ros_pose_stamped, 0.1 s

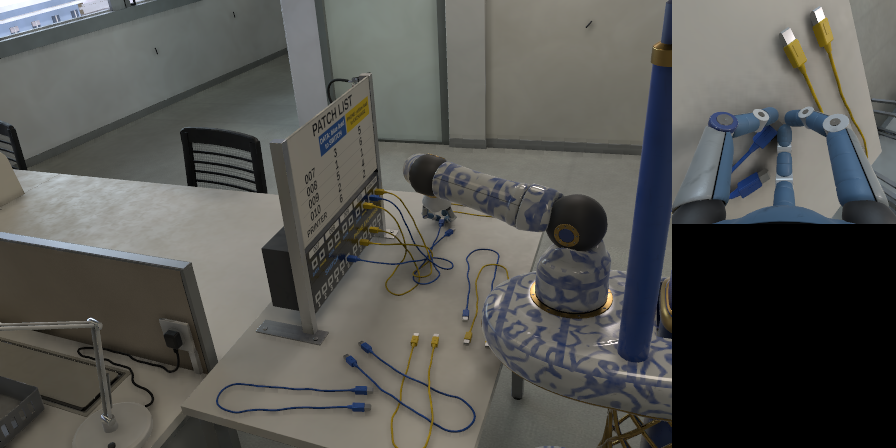R 475 -525 17, -1 -52 -85, -88 -40 25, 10, tips 0 -16 144, 8 5 141, -11 7 142. Base. Camera -4 1121 938, 41 -78 -47, -91 -40 -12
pose: {position: {x: 0.4745, y: -0.5246, z: 0.0169}, orientation: {x: 0.826, y: -0.495, z: 0.136, w: 0.233}}
gripper: {position: 0.0098}
thumb: {thumb_x: 0.0000, thumb_y: -0.0160, thumb_z: 0.1435}
index: {index_x: 0.0084, index_y: 0.0048, index_z: 0.1415}
middle: {middle_x: -0.0110, middle_y: 0.0070, middle_z: 0.1422}
base: {forward: 0.0000, left: 0.0000, turn_left: 0.000}

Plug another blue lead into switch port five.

pose: {position: {x: 0.4757, y: -0.5170, z: 0.0301}, orientation: {x: 0.826, y: -0.494, z: 0.136, w: 0.234}}
gripper: {position: 0.0285}
thumb: {thumb_x: 0.0000, thumb_y: -0.0242, thumb_z: 0.1466}
index: {index_x: 0.0203, index_y: 0.0121, index_z: 0.1462}
middle: {middle_x: -0.0203, middle_y: 0.0115, middle_z: 0.1464}
